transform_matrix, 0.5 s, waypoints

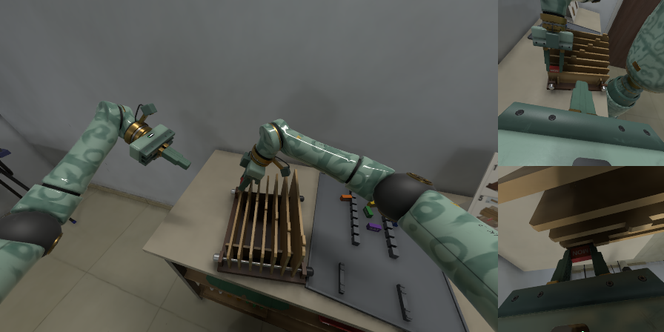R 571 20 887, 5 42 -91, -99 13 0, 33. L 527 175 1009, -27 -82 -50, -95 31 1, 0. Base. Head 0 42. Camera 173 0 1321, 74 0 -67, 0 -100 0
right matrix: -0.123 -0.991 0.053 0.571 -0.897 0.133 0.421 0.020 -0.424 0.004 -0.906 0.887; gripper: 0.033
left matrix: -0.146 -0.951 -0.273 0.527 -0.477 0.309 -0.822 0.175 0.866 0.010 -0.499 1.009; gripper: 0.000
base: 0.000 0.000 0.000
head: 0.001 0.734

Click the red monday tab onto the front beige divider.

right matrix: -0.123 -0.991 0.052 0.570 -0.897 0.133 0.420 0.020 -0.424 0.005 -0.906 0.887; gripper: 0.043
left matrix: -0.146 -0.951 -0.273 0.528 -0.477 0.309 -0.822 0.175 0.866 0.010 -0.499 1.009
head: 0.002 0.736
